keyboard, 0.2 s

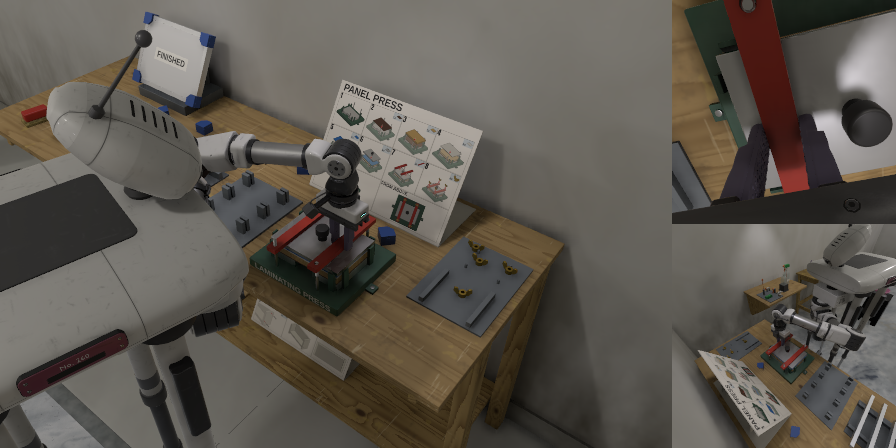R 8 927 1037, 0 100 1, -78 -1 62, 26. Base. Camera 1029, 0 65 76, 100 1 0

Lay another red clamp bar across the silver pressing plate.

> d1 f10 s1 x10
